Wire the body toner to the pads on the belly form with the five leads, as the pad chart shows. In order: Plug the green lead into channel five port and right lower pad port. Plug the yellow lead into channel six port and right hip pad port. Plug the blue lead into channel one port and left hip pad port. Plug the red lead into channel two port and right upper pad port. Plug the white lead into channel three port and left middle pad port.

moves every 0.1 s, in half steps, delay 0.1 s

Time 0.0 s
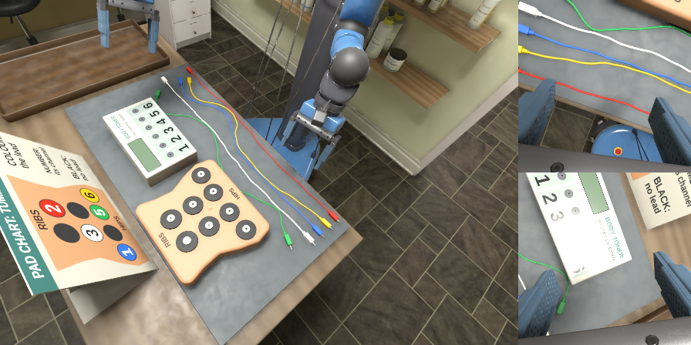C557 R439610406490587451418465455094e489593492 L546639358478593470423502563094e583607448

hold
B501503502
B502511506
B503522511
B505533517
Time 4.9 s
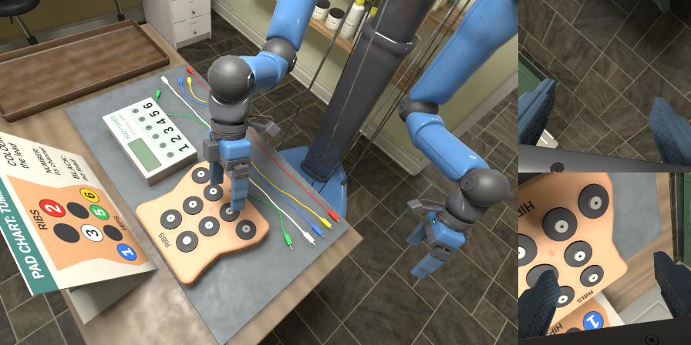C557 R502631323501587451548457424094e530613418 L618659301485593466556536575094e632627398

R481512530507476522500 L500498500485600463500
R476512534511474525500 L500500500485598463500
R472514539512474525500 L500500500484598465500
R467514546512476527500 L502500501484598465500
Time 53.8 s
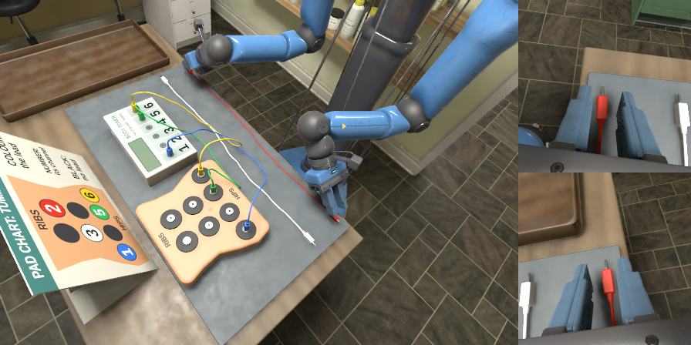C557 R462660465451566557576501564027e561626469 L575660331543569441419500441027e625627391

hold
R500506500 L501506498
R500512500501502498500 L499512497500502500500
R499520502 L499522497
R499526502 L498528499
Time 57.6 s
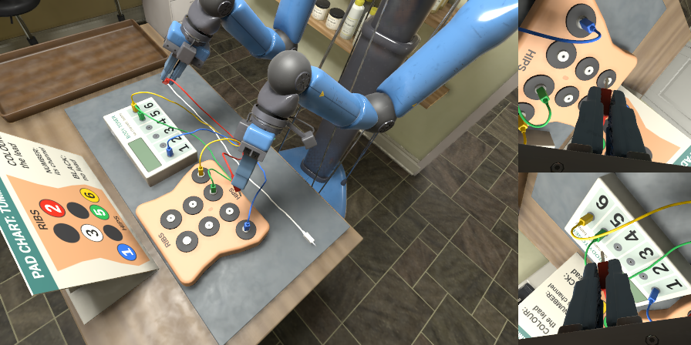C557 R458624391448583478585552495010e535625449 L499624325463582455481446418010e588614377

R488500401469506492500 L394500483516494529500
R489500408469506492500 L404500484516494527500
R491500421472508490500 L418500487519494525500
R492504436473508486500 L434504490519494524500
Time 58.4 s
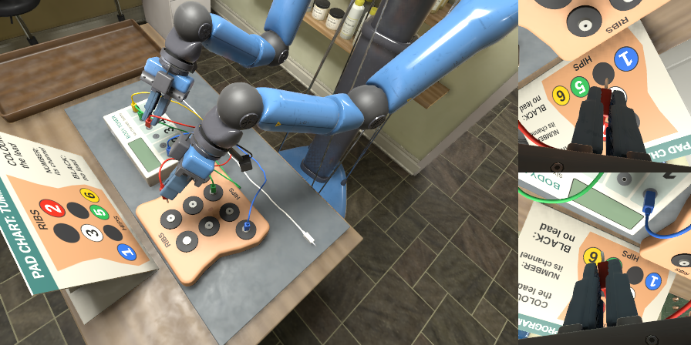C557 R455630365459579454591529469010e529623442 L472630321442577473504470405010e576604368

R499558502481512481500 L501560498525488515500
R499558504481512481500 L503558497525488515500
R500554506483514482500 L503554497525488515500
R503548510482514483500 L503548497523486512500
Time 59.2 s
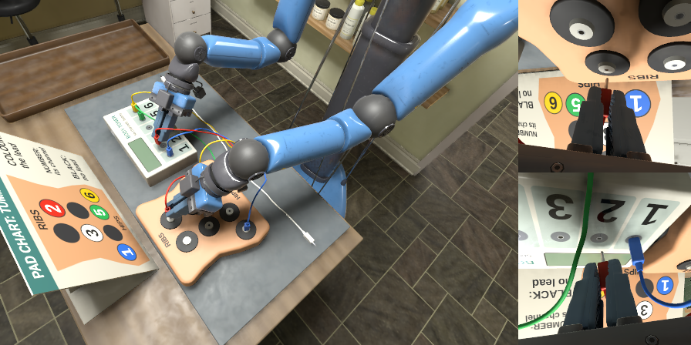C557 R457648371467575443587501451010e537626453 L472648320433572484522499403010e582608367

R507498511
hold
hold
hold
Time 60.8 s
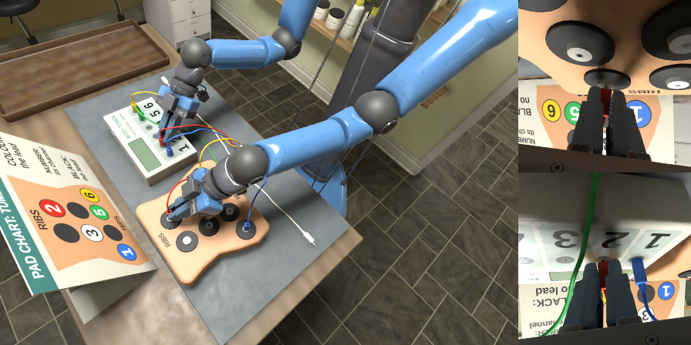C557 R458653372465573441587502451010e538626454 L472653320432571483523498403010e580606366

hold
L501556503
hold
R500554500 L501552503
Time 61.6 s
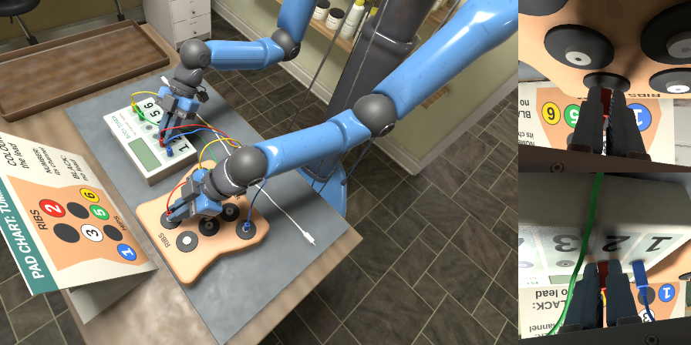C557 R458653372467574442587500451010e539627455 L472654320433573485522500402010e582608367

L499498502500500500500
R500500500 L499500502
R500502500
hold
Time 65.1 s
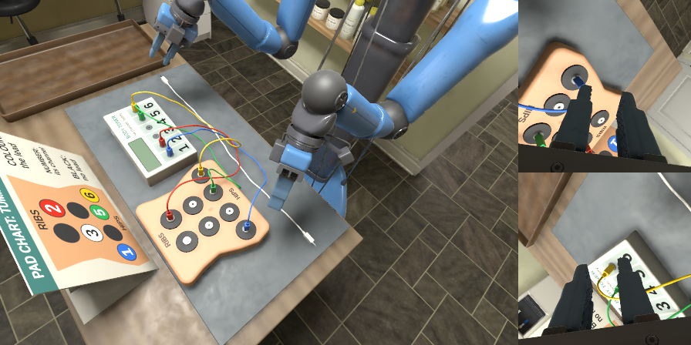C557 R448627428446584497583553515027e537626457 L533627317485585450467448421027e601621378

R480504569539494498500 L577506492494506462500
R482508564539494498500 L570510492494506462500
R485520556537492496500 L562522492497506461500
R488534549538492494500 L553534495498506461500
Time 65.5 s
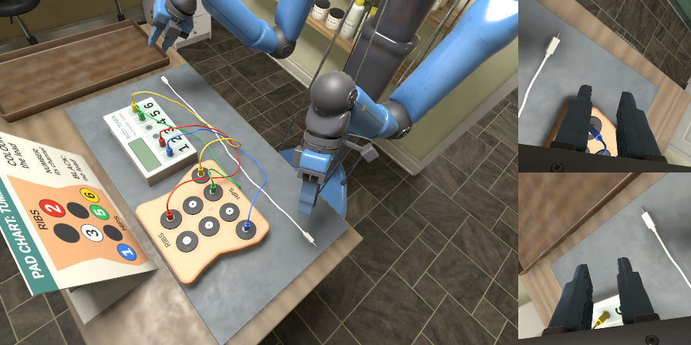C557 R445629440448584516583546532027e535626457 L547630316504585447451455425027e604622379

R491550539538492494500 L544548496498506461500
R492560529538492494500 L535560497500506464500
R494564523536490493500 L526566498500508464500
R497566516535490491500 L518566498502508463500
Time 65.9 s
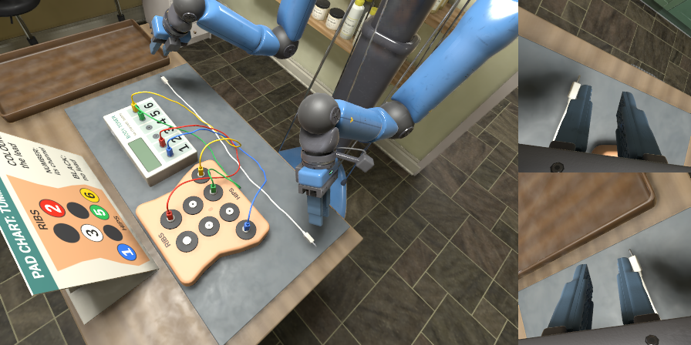C557 R443642448450579536582530548027e539626458 L555642315525580446437471428027e607623381

R499566510535490491500 L511564499502510463500
R499562504537488491500 L504560501502510465500
R500556500535488491500 L500554500502510465500
R501546498530488491500 L500546500503510467500
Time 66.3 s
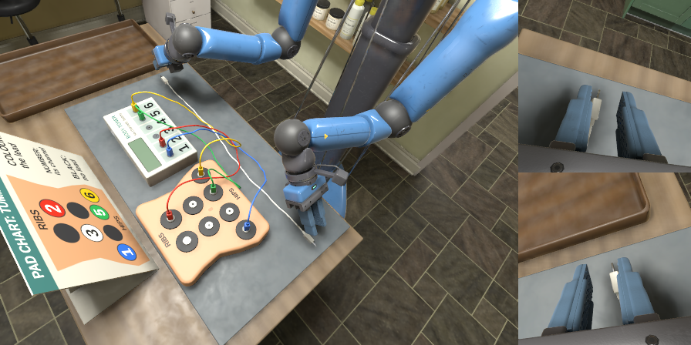C557 R442657449452569554579506562027e539627457 L556657315544570444426494434027e604622380

R501530498521492494500 L499528502501508479500
R500514500511496498500 L499512502501504492500
L500504500501502498500
hold
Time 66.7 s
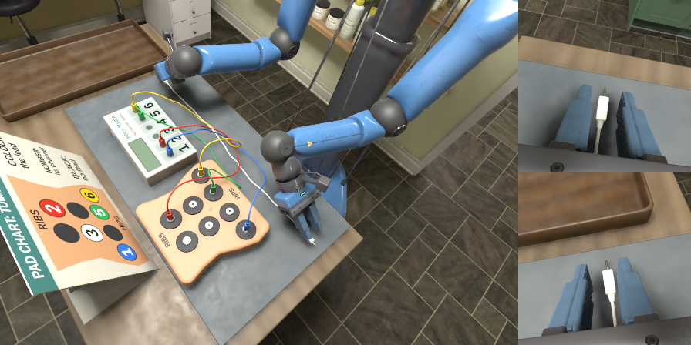C557 R442660449452566558577500564027e539626456 L556660315548567443423500436027e602621380

hold
hold
R502506501 L500506500
R502512501 L501512498
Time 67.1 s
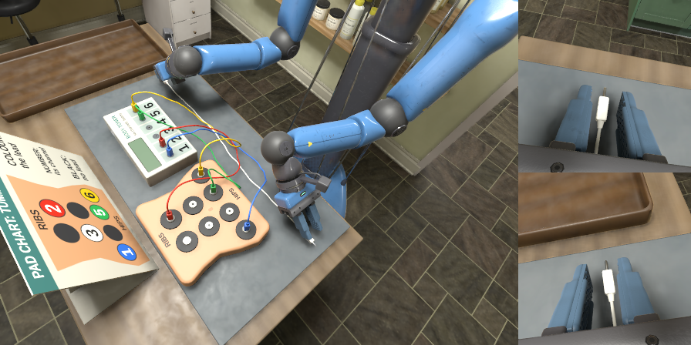C557 R442660449452566558577500564027e539626456 L556660315547567443423500436027e602621380

R500522500 L501520498
R500528500 L499526497
R500524500 L498524499
R500516500 L498516499
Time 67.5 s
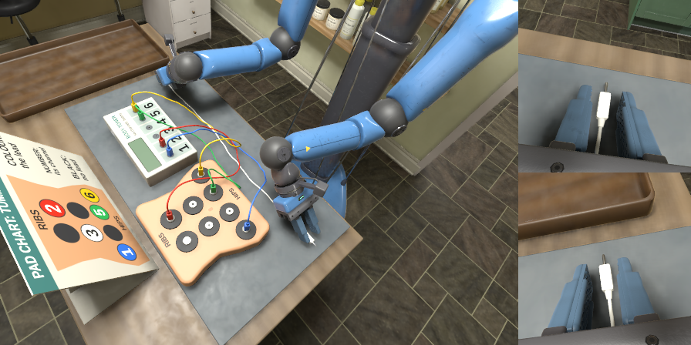C557 R443665449452566558577500564027e539626456 L556665314548567443423500436027e601621380

R500508500 L500508500
hold
hold
R502498501498500499472 L500498500500500500472
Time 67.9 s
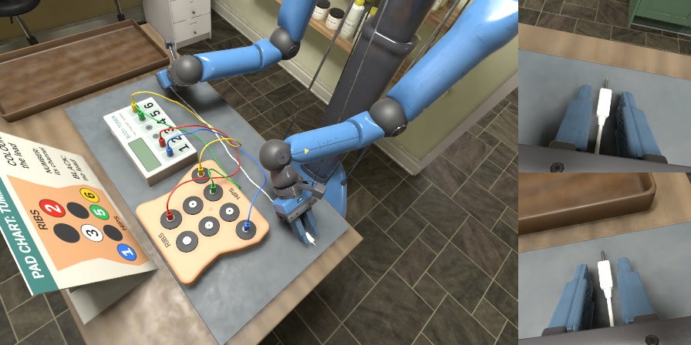C557 R442666449452566558577500564027e539626456 L556666314547567443423499436027e601621380

hold
hold
hold
hold
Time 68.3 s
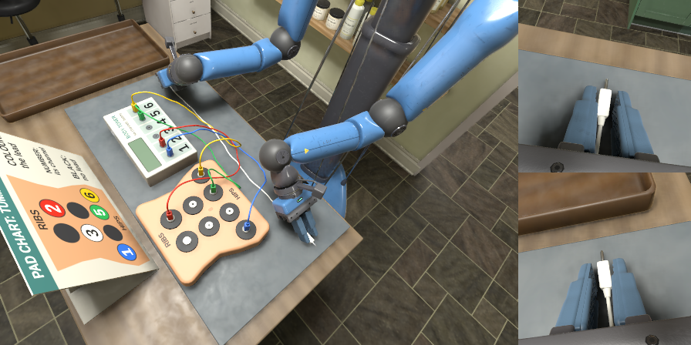C557 R443666449452567557577500564011e539626457 L556666314547567443423500436011e601621380

hold
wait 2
R501492498 L499492504502500501500
R504482495496502501500 L496482507501498504500
R509464486484506503500 L488466511501494515500
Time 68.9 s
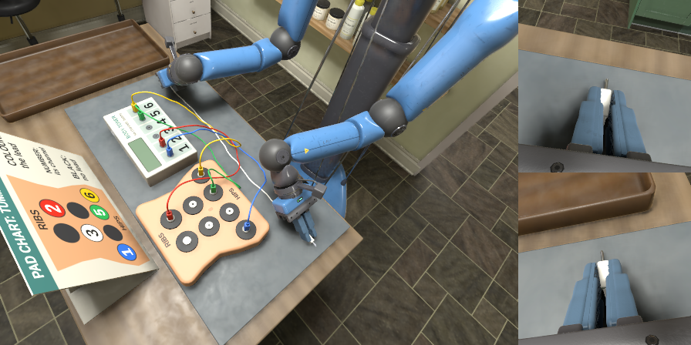C557 R443665448452567557577501564010e539626457 L555665315547568444424499435010e601621380

R512450477473510504500 L483450513502490526500
R513438468467514504500 L476438515502488530500
R514432460465516505500 L468434512504486533500
R511432449465514505500 L457432508505486535500
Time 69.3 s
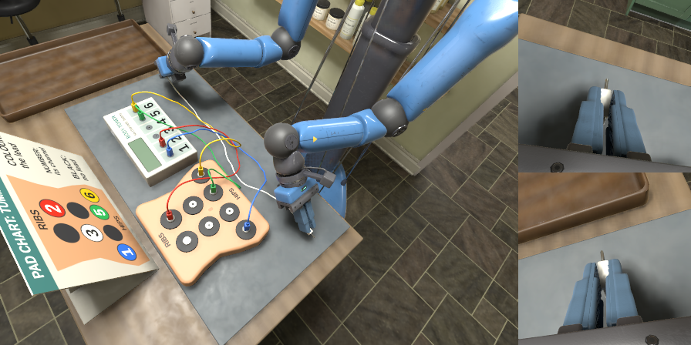C557 R445654443454576546582516556010e538626456 L551654318537577448430486430010e601621380

R507432441465514503500 L452432505505488535500
R504430432465514503500 L444432502503488535500
R504430425463514502500 L439432498505488535500
R504432421463514502500 L436434497507488536500
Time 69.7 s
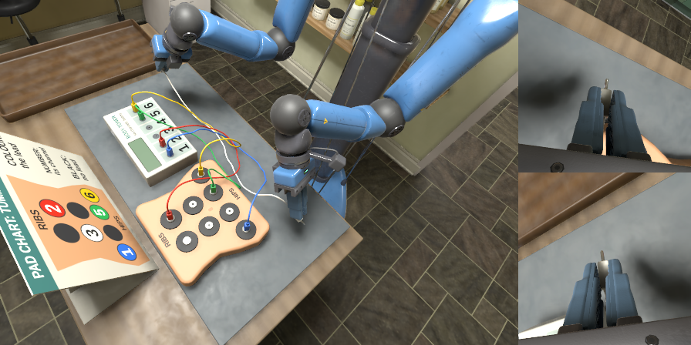C557 R447636427456586526587533538010e531625450 L538637319517587454445470422010e595618376

R503438418464512500500 L433438498507488536500
R504450415462512500500 L430450499507488534500
R503464412463512498500 L429464497507490534500
R503478412463512498500 L429480497509490535500
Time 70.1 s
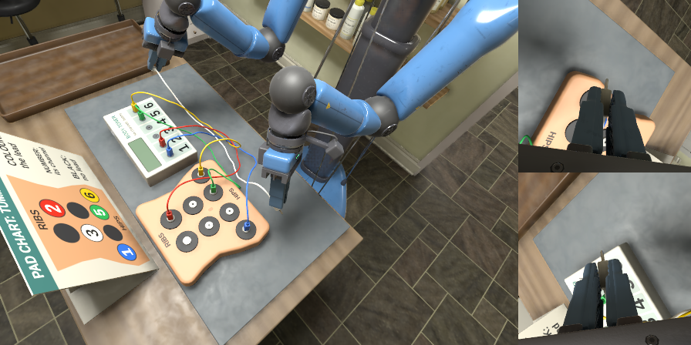C557 R448625408457590506589541519010e523621443 L523626318497591459461462416010e587613372

R505490413463512496500 L429490499511490536500
R505496413465512497500 L429496499512490534500
R503498412466512495500 L429498499512490532500
R503498418467512493500 L433498498512490532500
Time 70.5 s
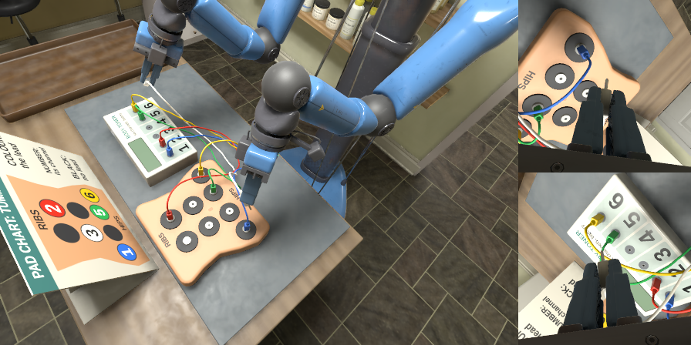C557 R448624389460590486591541499010e520619438 L507625318477592467478462410010e583609369

R502500427467512493500 L440500496515488530500
R502504439467512493500 L452504498516488529500
R503510454469512492500 L463510498516490529500
R501526473472514490500 L477526499516490527500
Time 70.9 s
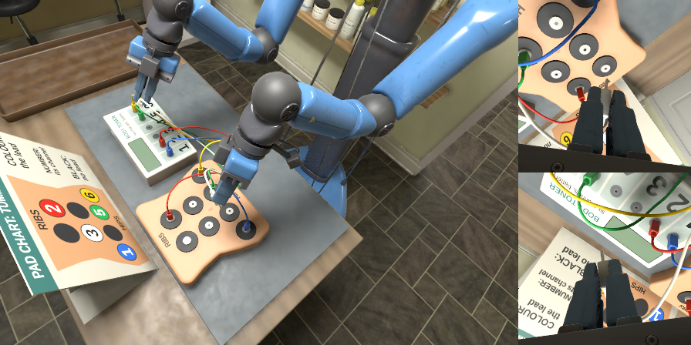C557 R449625376463588470593534483010e520619437 L496625318462589474492469405010e583608367

R499538485472514488500 L488540498517488525500
R500550494472514488500 L496550501517486525500
R500558500472514488500 L501556498518486523500
R499560504473516486500 L503560499518486523500
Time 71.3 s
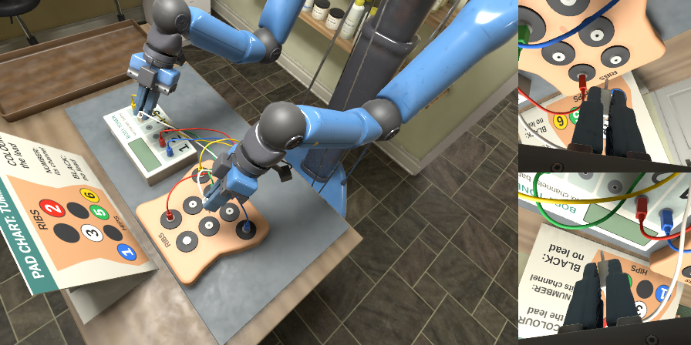C557 R449634373466583456592520467010e525622444 L494635317448583481506481402010e590613368

R500556506475516487500 L504558499518486521500
R504548514479516488500 L504550499516486520500
R509538522480514491500 L503536499515488518500
R514522528485508495500 L503522499511492512500
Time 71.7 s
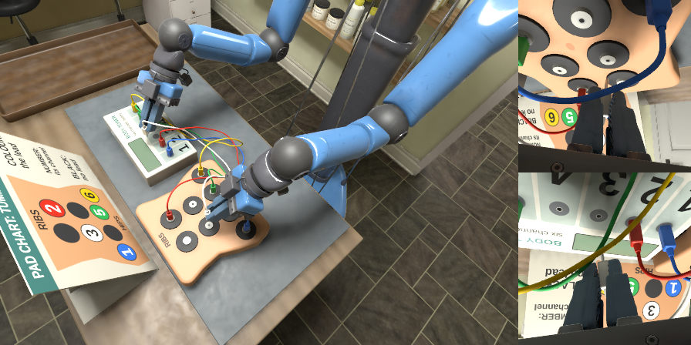C557 R449646375468577445589505454010e532625451 L494646317437576485519496402010e597617369

R517508531492504497500 L502510501504496506500
R512502521
R505502510
R501500503 L500500500
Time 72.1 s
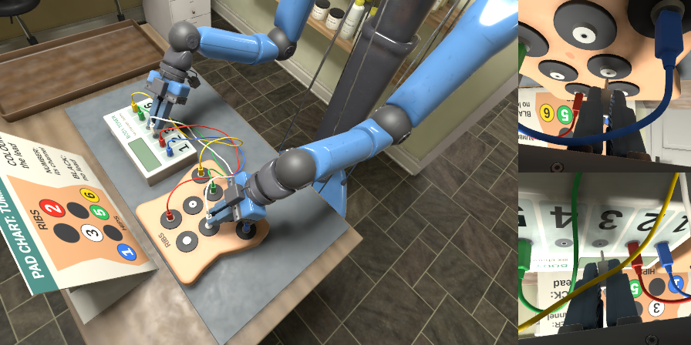C557 R452648380467575442587500451010e536626455 L495648317435574486522500402010e598618370

R502500501
hold
hold
hold
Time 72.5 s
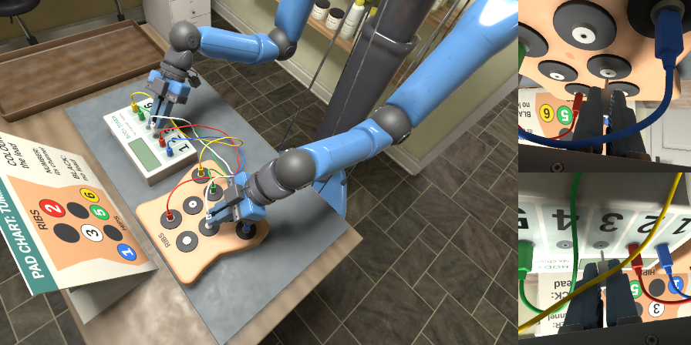C557 R452648380468575442588500452010e536626455 L494649317435574486521500402010e598618370

hold
hold
hold
R500502500500502500500 L500502500
R498504499 L500504500
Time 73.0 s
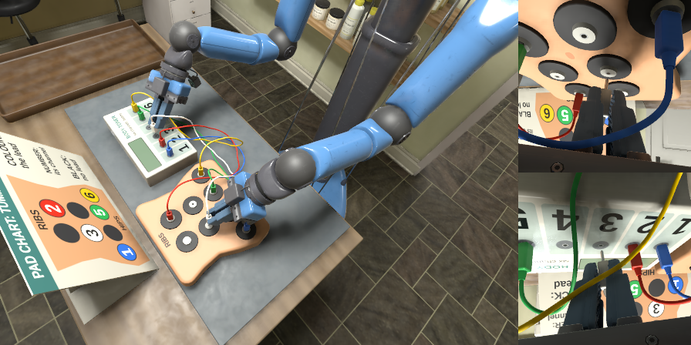C557 R452648380467575442587500451010e536626455 L494649317435574486521500402010e598618370

R500506500 L500506500499498502500
R500508500 L500508500
R500508500 L501508503500500500500
R500510500 L501510503
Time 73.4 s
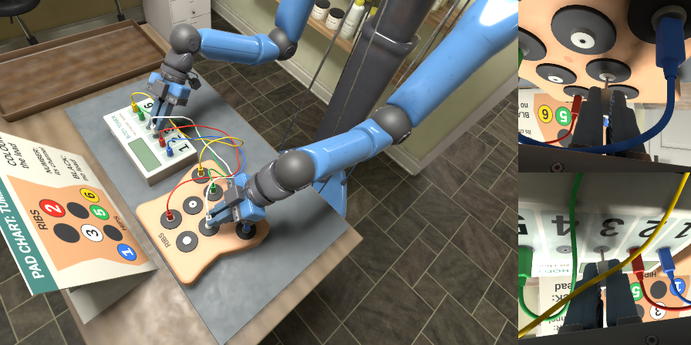C557 R452650380467575442587500451010e537626455 L494650317434574485522500402010e598618370

R500520500503500499500 L500520500501500498500
R502532501503500497500 L502534501501500496500
R501546503506500496500 L501546503503500492500
R501556503509500492500 L501556503504500489500
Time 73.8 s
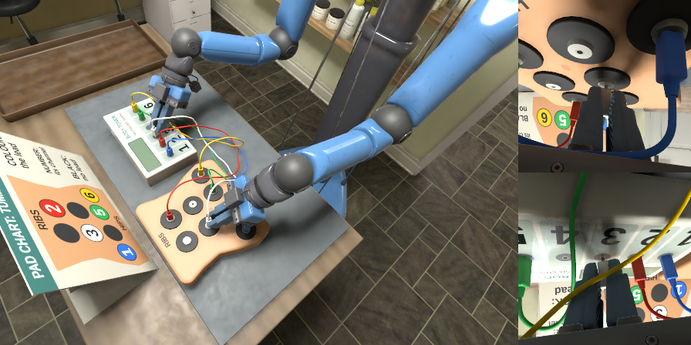C557 R452652380466574442587501451010e537626455 L494653317434573484522499403010e598618370

R502560501511500491500 L501558503
R502562501514500490500 L501556503
hold
hold
hold
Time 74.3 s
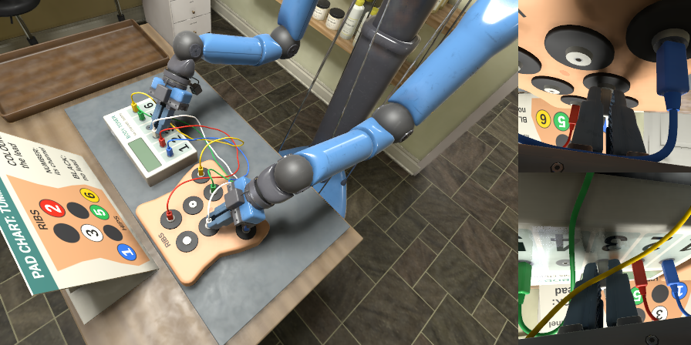C557 R452653380465573442587502450010e537626455 L494654317433573484523499403010e598617370

R502552501 L501552503
R500532500510500491500 L501532503504502489500
R500512500506500494500 L501512503504502493500
R500502500504500495500 L501502503504502495500
R500496500 L501496503503500499500
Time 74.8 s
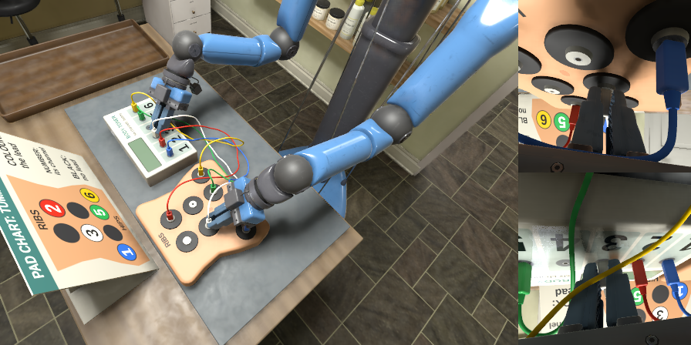C557 R452653380466574442587501450010e537627455 L494654317434574485522500402010e599618370

R500498500 L501496503500500500500
R501500503 L501498503
L501500503
hold
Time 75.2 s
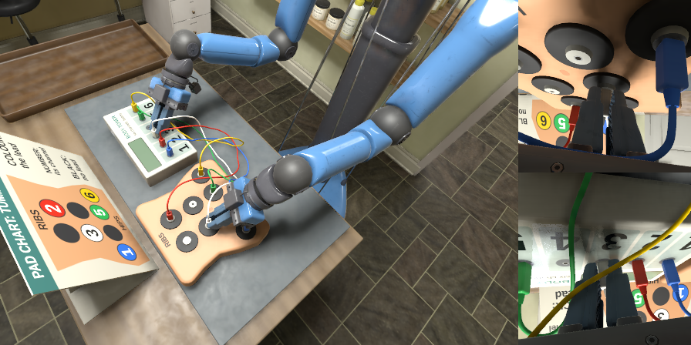C557 R452653380467575443587500450010e537626455 L494654317434574485522500402010e599618370

hold
R502500501500498500510 L501500503500500500510
hold
R502500501500500500500
hold
